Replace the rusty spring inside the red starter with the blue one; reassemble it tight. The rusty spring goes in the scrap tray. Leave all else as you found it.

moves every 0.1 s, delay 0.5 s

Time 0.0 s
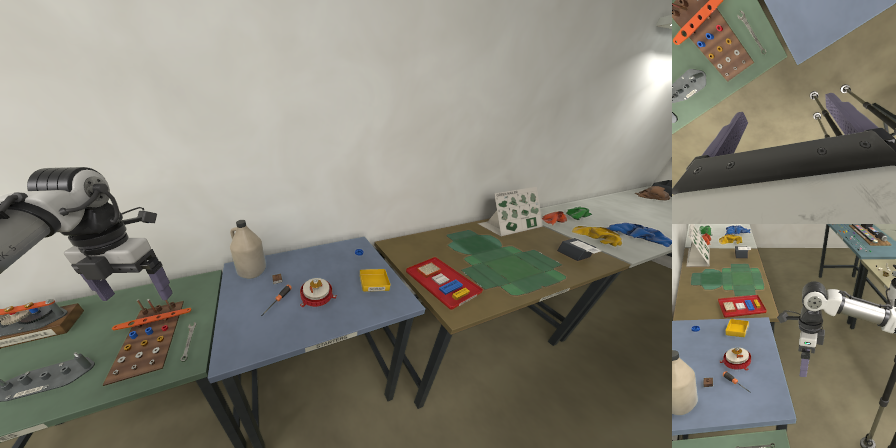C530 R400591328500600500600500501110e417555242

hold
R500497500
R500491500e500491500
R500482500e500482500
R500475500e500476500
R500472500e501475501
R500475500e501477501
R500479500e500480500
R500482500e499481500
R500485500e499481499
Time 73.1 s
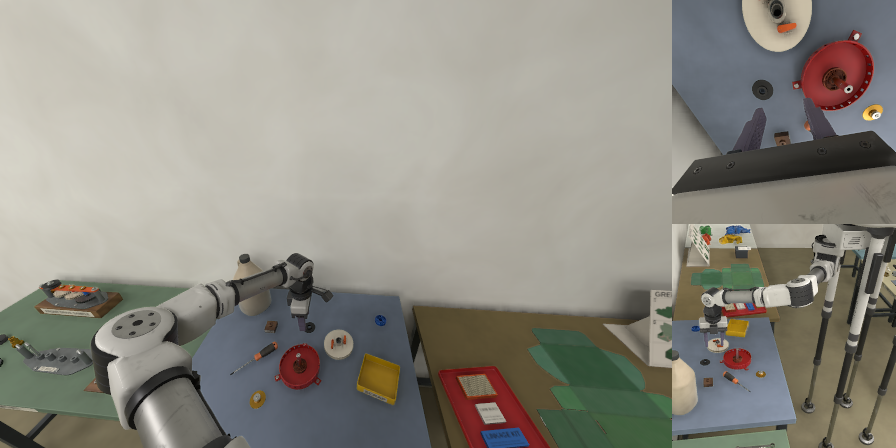C530 R476665370500600501495501400054e429581293

R500535498
R501532500
R500525500
R500518500e502507504
R500511500e500504504
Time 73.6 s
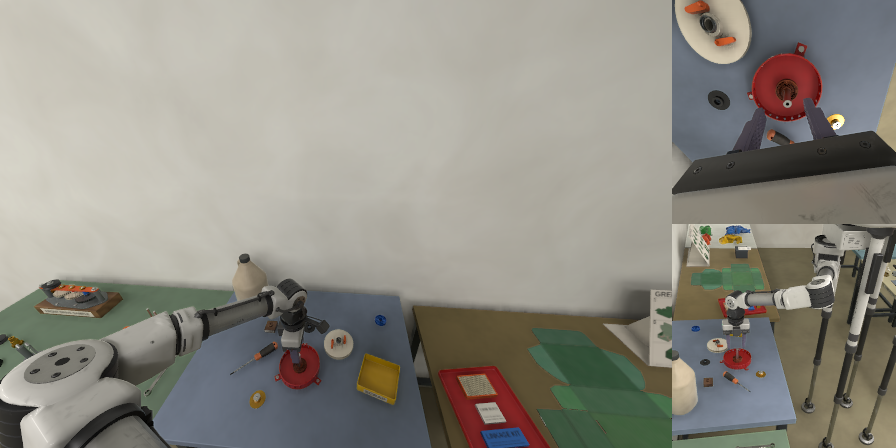C530 R474670346500600501495501400054e421579279

R500505501
hold
hold
hold
hold
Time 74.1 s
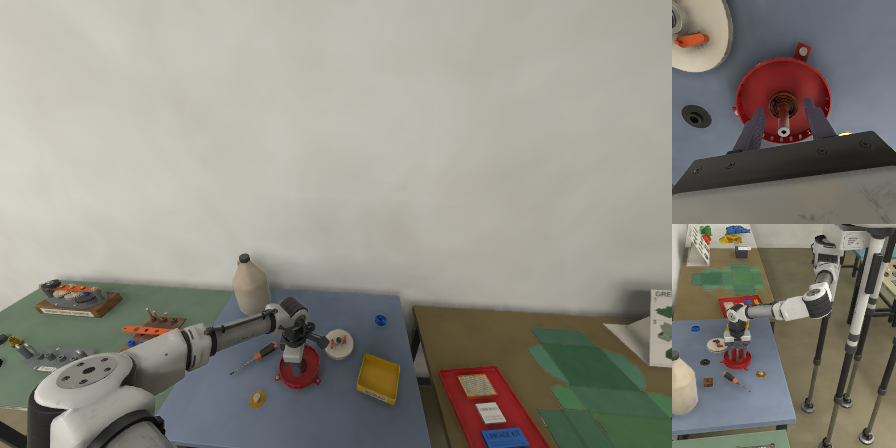C530 R474684345500600500495500400054e421588281

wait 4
R500501500
R500503500500500500460
R500503500500500500460
R500501500500500500460
R500500500500500500460
R500500500500500500490
R500500500500500500490
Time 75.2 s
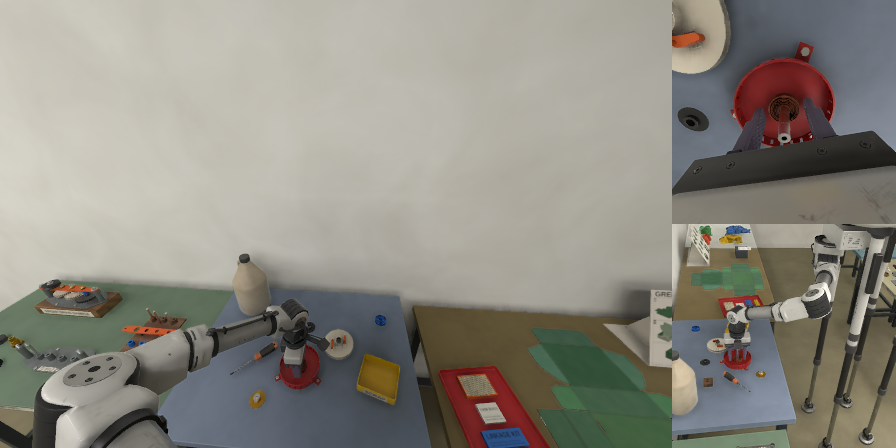C530 R474686345500600500495500400054e422589282

R500499500500500500490
R500493500
R500485500
R500474500
R500464500
R500461500e498476495
R500459500e498474494
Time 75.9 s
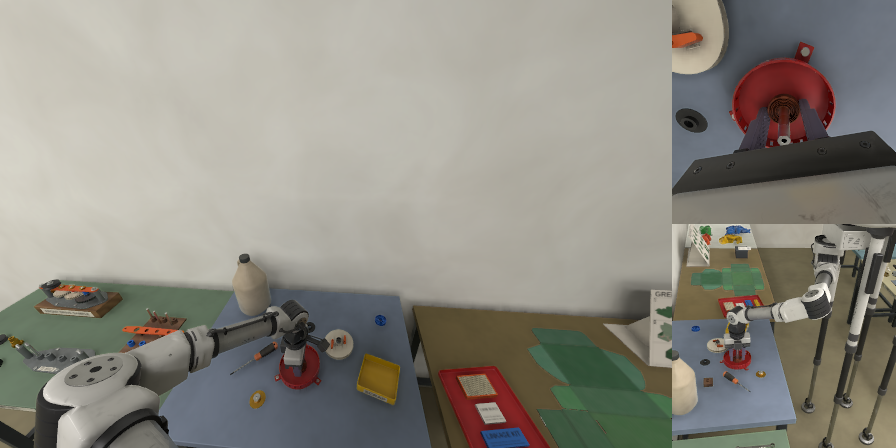C530 R474686345500600500495500400042e422589282

R500466500e498478493
R501472499e499486495
R509481497500497500500e502491501
R520486497500494500500e504491507
R535493494500492500500e510495518
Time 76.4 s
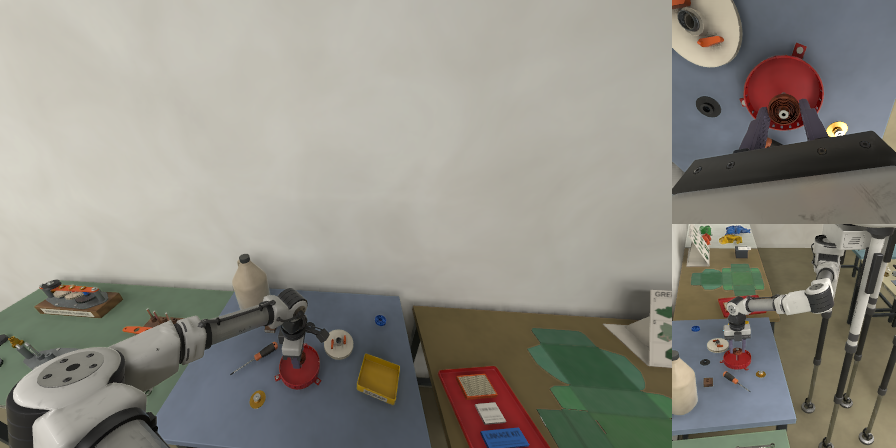C530 R474674345500600500495500400042e421583280

R547497492500490500500e513499525
R554500491500490500500e518503531
R554501491500490499500e519504531
R554501491500490499500e521505532
R554499490500489499500e524505533
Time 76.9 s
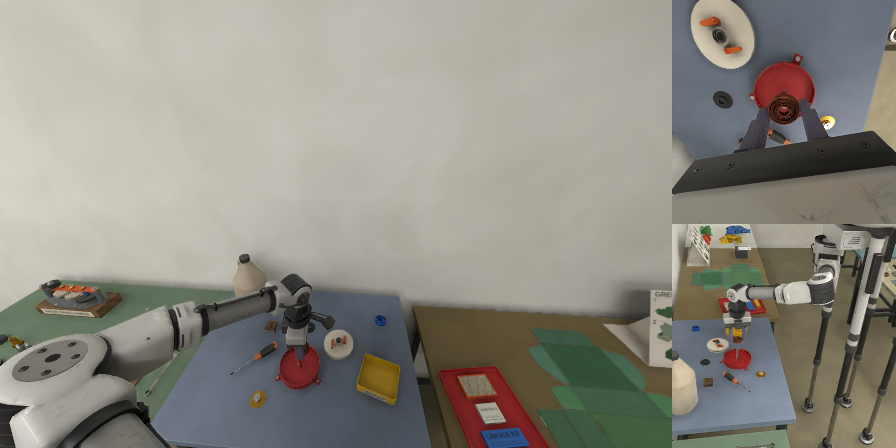C530 R479662344500600500500500400042e421575279

R554500490500489500500e529506535
R552502491499489500500e532507535
R547506492499490500500e530509531
R539511493500490500500e528511526
R527518495501492500500e520513518
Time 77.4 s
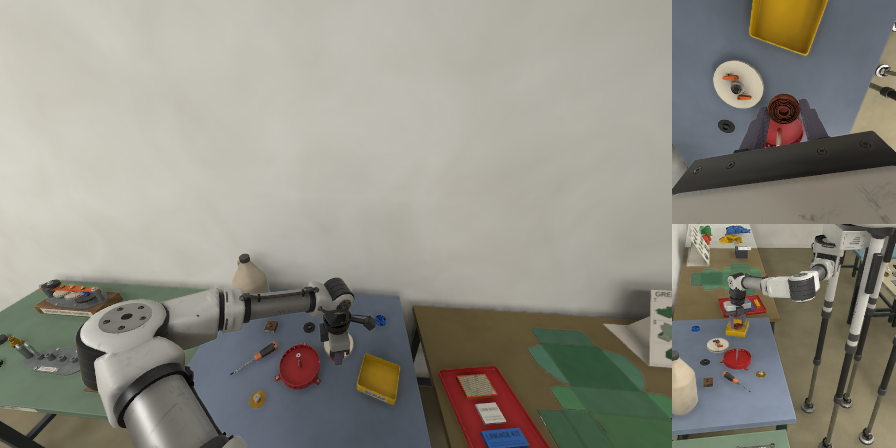C530 R506662340500600500518500402042e430576294

R516520497500493499500
R507519499500495499500
R502515499500496500500
R500508500
R500503500
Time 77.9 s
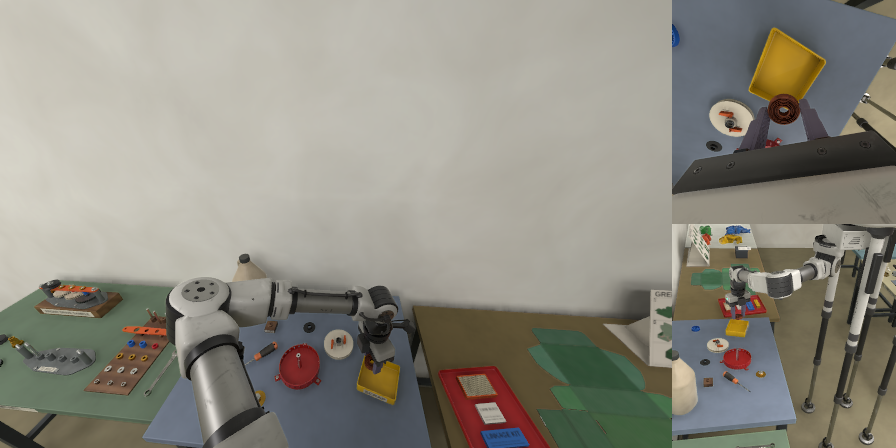C530 R529665335499600500536500407042e445580310

hold
hold
hold
hold
hold
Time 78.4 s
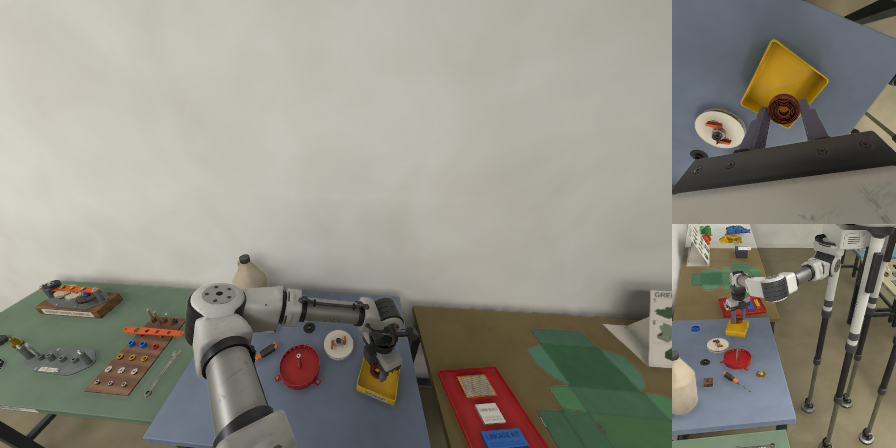C530 R532673335500600500542500409042e449586313

R501509502
R503518503
R503525503
R501526501e505513503
R500522500e504511502
R500517499e502508501
R500511500
R500509500
R500505501
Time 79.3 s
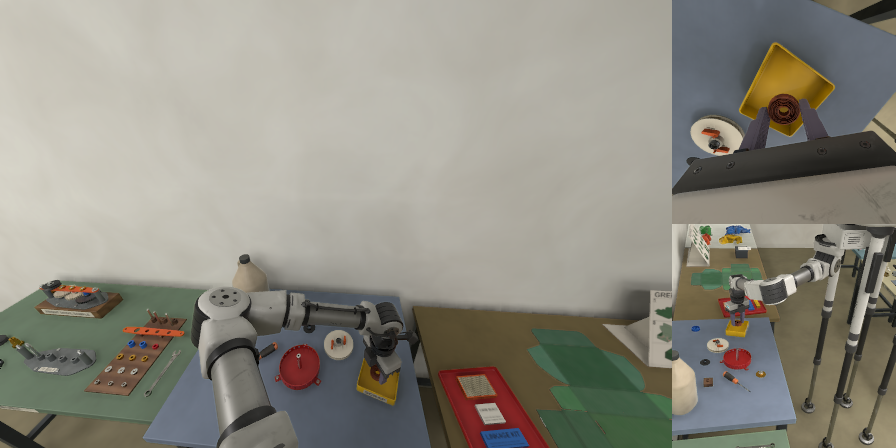C530 R533679336500600500542500409042e450590314

hold
hold
R500502499
R500503499
hold
